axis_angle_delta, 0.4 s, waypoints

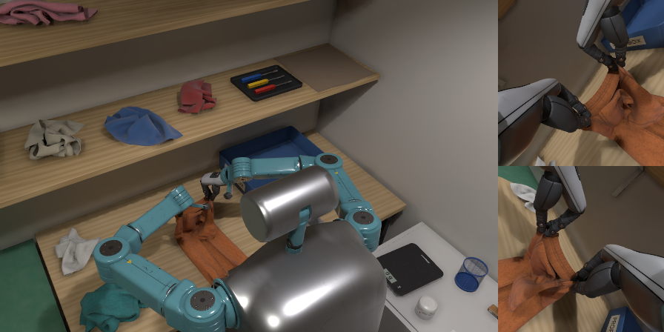R 594 -64 161, 12 1 -99, 87 48 10, 0, tips 14 39 125, 22 49 125, 2 50 125. L 582 63 161, 12 1 -99, -95 30 -11, 0, tips 15 -39 125, 22 -51 126, 3 -46 124. Base. Camera -441 483 1311, 63 -43 -65, -54 -84 4

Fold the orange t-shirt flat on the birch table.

right position: -0.6 -0.2 0.2; rotation: 0.70 -0.72 -0.01 0.7; gripper: 0.0; thumb: 0.6 3.7 -1.9; index: -0.4 -2.5 -1.3; middle: 0.3 -1.0 -0.6
left position: -0.6 0.0 0.1; rotation: -0.02 -1.00 -0.01 0.5; thumb: 0.5 -3.7 -1.9; index: -0.4 2.6 -1.4; middle: 0.3 0.8 -0.5
base: 0.0 0.0 0.0
